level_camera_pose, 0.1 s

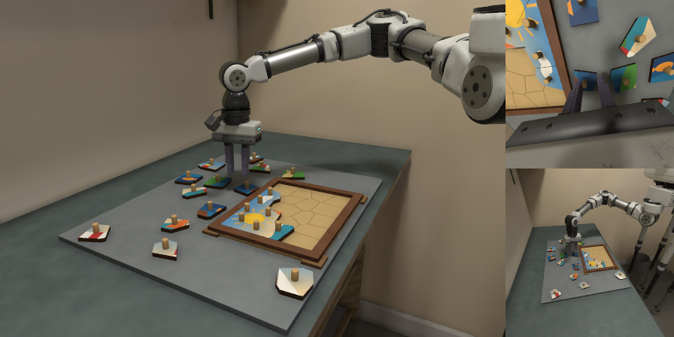R -41 315 840, 0 100 0, -92 1 38, 28. Base. Camera 390, -1 35 94, 100 1 0
R490579460500600500408501538028 B500500500

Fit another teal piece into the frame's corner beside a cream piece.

R478579467500600500408500540028
